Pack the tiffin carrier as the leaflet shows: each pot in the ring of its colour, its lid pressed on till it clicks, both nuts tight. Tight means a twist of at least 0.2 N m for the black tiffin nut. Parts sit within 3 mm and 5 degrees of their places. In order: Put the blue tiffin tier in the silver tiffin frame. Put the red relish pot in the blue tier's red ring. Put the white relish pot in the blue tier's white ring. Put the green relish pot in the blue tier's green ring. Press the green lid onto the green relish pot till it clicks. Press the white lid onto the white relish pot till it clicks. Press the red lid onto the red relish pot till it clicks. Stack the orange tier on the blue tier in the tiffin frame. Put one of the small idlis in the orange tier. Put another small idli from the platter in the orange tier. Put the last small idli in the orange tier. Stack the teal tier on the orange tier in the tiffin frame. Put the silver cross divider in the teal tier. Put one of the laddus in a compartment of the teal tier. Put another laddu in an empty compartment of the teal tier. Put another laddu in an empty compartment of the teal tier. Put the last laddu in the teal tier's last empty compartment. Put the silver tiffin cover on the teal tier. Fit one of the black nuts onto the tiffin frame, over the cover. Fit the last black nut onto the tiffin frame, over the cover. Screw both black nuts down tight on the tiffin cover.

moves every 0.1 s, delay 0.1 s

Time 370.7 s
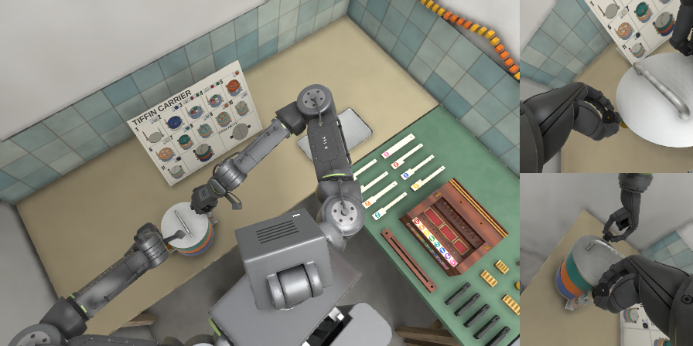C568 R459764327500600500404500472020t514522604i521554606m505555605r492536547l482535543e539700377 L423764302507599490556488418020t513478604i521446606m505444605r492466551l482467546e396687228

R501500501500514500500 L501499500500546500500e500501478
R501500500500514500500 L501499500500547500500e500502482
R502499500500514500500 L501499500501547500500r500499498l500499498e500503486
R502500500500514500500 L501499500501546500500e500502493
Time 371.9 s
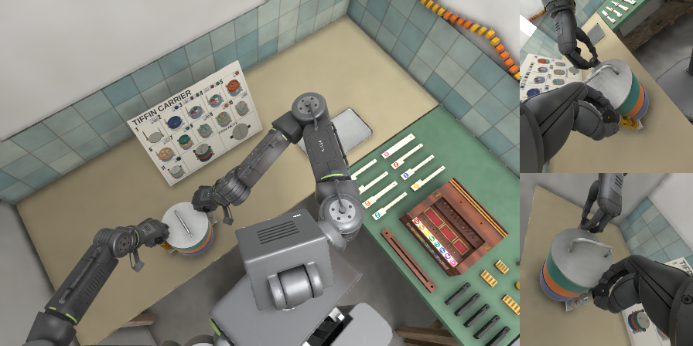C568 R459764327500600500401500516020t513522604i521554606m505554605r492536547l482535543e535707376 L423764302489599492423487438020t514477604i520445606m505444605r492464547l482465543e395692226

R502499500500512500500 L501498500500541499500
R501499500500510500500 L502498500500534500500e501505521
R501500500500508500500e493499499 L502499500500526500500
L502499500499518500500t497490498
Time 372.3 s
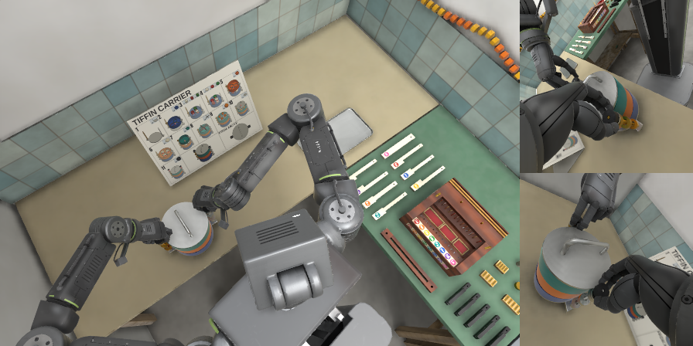C568 R458764327500600500404500529020t513522605i521553606m505554605r492536547l482535543e532708375 L423764302488599498403488477020t514478604i520445606m505444605r492464547l482465543e395694232

R502500500501503500500 L501499500499510500500
hold
hold
R502499501500500500500
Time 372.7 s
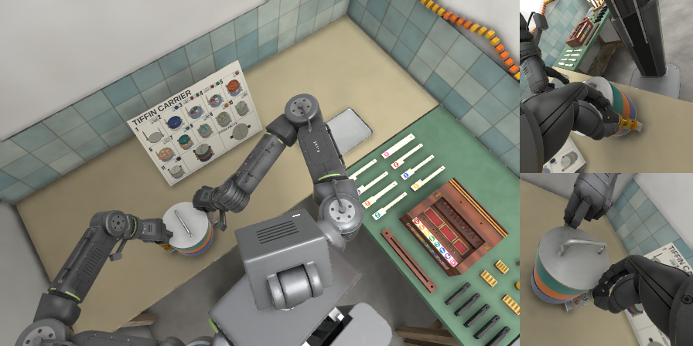C568 R458764327500600501405500532020t513522604i521553606m505554605r492536547l482535543e531708375 L423764302488599499401488489020t513478604i520445606m505444605r492464547l482465543e396695234

hold
hold
Re498494500
R501500500e493478502
Re484459500
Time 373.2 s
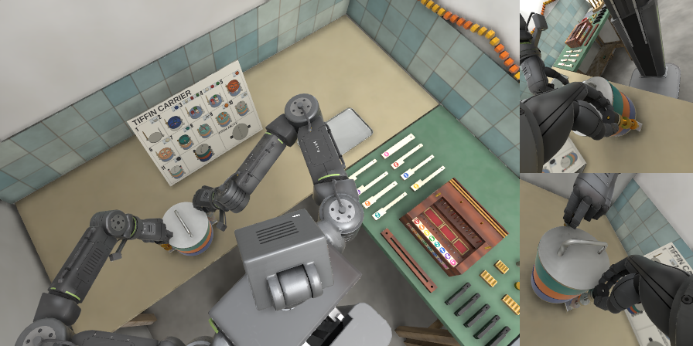C568 R459764327500600500405500532020t513522605i521554606m505554605r492536547l482535543e530705375 L423764302488599499401488489020t513478605i520445606m505444605r492464547l482465543e396695234

Re478444496
Re473435490
Re471434484
Re469434477
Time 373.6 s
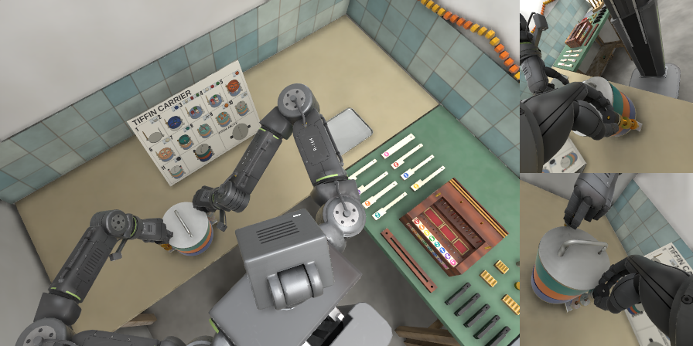C568 R458764327500600500405499532020t512522604i520553606m505554605r492536547l482535543e522687373 L423764302488599499401488489020t513478605i520445606m505444605r492464547l482465543e396695234

Re467437470
Re466440463
Re470450464
hold
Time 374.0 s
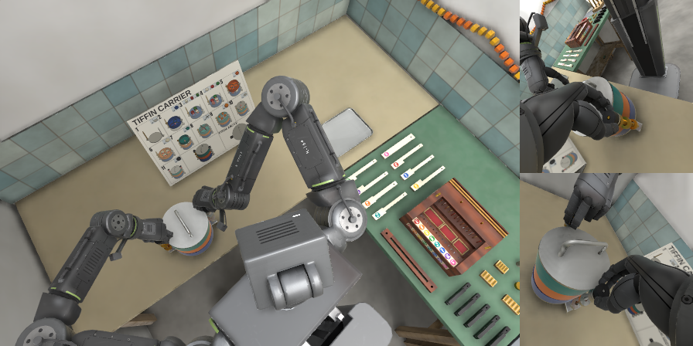C568 R458764327499600500405499532020t512521604i520553606m505554605r492536547l482535543e512667363 L423764302488599499401488489020t513478605i520445606m505444605r492464547l482465543e396695234

hold
hold
hold
hold
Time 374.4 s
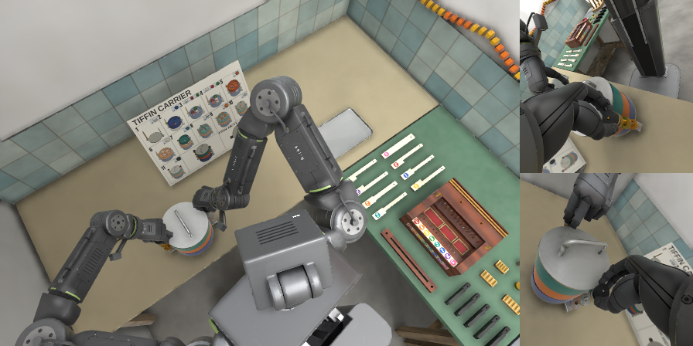C568 R458764327500600500405500532020t513521605i520553606m505554605r492536547l482535543e510664360 L423764302488599499401488489020t512478605i520445606m505444605r492464547l482465543e396695234

Rt502508499i499495499m500497499 Lt499493499i500505499m500502500
Rt500501500i500499500m500499500 Lt500499500i500501500m500501500
Rt500499500i500501500m500501500e502503503 Lt500501500i500499500m500499500
Rt500499500i500501500m500502500 Lt500501500i499498500m500499500
Rt500498500i500502500m500502500 Lt500502500i499498500m500498500
Rt500498500i500502500m500503500 L502499500t500503500i500498500m500497500
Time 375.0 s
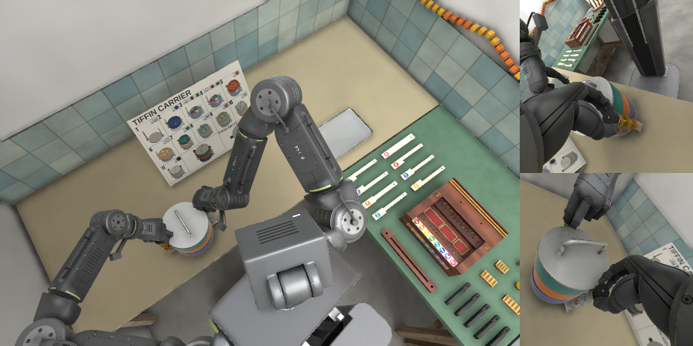C568 R458764327500600500405500532024t513519605i521555606m505556605r492536547l482535543e510664360 L423764302488599499401488489024t513479605i520443606m505442605r492464547l482465543e396695234

Rt500494500i500510499m500507500r500500501l500499502 Lt500506500i500492500m500494500r500500501l500500501
Rt500496500i499508499r500499503 Li500493500m500496500r500501503l500501503
Rr500497504l500498505 Li500496500m500497500r500503504l501502504
Rr500499505l500499503 Lr500501505l501501504
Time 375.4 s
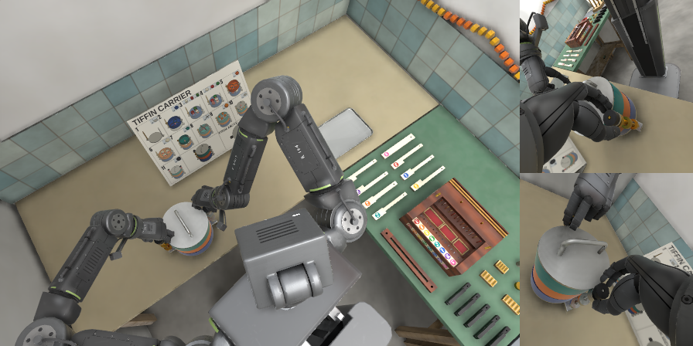C568 R459764327500600500405500532036t513515605i520563605m505563605r492535549l482534545e510665360 L423764302488599498401488489036t513485605i520436606m505437605r492465549l482466545e396695234

Rm500501500l500500503 Ll500500503
Rr500501503 Li500501499r500500502l500500502
Rr500500503l501499502 L501499500500498500500r500500502
R501498500500498500500l501499502e504502503 L501498500500494500500l500500501
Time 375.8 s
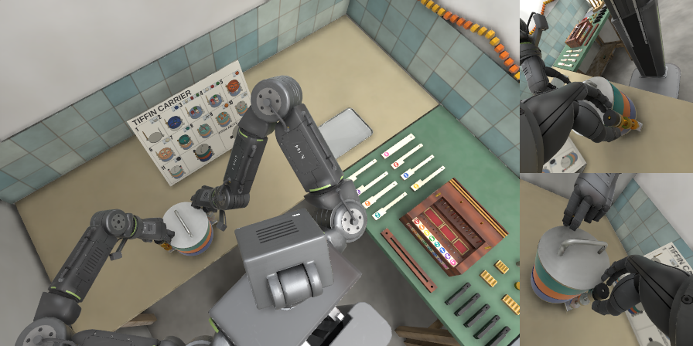C568 R459764327500600500405500532037t513514605i520564605m505564605r492534554l482534548e510665360 L423764302488599498401488489036t513485605i520437605m505436605r492466553l482467548e396695234

R501498500500497499500e507504506 L501498500500487500500r500500502l500500501
R502498499499495499500e509505507 L501498500500480500500
R502499499499494499500e509505507 L501499500501472500500
R501499500499492498500e509504507 L501499500501465500500e499492481
